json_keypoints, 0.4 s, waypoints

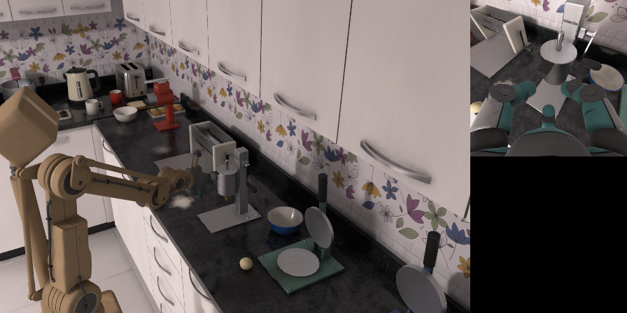R 579 290 232, 76 44 -47, 24 -87 -43, 43, tips 0 -32 119, 27 16 120, -27 16 120. Camera -10 -1034 1098, 42 78 -47, 88 -48 -1
{"arm": {"points": [487.0, 237.1, 288.1, 570.9, 317.5, 244.9, 586.2, 262.9, 218.2], "thumb": [0.0, -32.0, 119.5], "index": [27.4, 15.8, 119.8], "middle": [-27.3, 15.8, 119.8]}}

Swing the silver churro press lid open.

{"arm": {"points": [533.9, 272.1, 285.3, 619.2, 353.3, 246.5, 634.4, 299.7, 218.2], "thumb": [0.0, -31.9, 119.5], "index": [27.2, 15.9, 119.9], "middle": [-27.2, 15.9, 119.9]}}
